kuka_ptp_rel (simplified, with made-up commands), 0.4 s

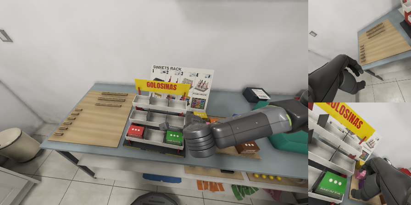R joints 96 33 -109 137 39 -102 121, 387 -114 167, 20 -5 -98, 95 -25 21, 35, tips 15 12 125, 15 81 125, 6 44 74, -10 40 66, -22 40 59. L joints 108 136 -71 139 93 -84 19, 167 480 291, 0 0 -100, -96 -29 0, 18, tips 13 -29 124, 21 -62 125, 4 -62 125, -10 -40 66, -22 -39 60. Torso joints 314. Base. Camera 85 10 610, 73 7 -68, 9 -100 0

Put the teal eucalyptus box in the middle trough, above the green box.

R: PTP_REL {A1 -0.53, A2 9.03, A3 -2.10, A4 -3.14, A5 0.89, A6 -1.36, A7 3.42}
R: GRIP(35.8)
L: PTP_REL {A1 0.03, A2 0.10, A3 -0.22, A4 -0.07, A5 -0.10, A6 0.12, A7 -0.17}
